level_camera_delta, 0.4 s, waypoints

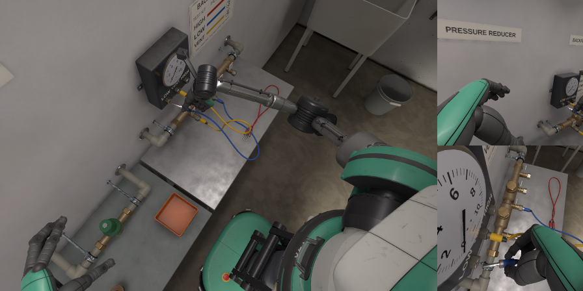R -61 703 451, -58 80 -13, 55 51 66, 0, tips 8 35 124, 16 57 126, 7 45 63, -10 43 56, -22 42 51. L -212 502 15, 22 65 73, 71 40 -58, 96, tips 15 12 123, 21 -106 124, 4 -106 125, -13 -107 122, -28 -104 102. Base. Camera 990, 6 91 40, 100 -7 0

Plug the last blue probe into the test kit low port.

R498501503500500500499t505512497i502489496r500500500l500500500 L500500500 B500500500
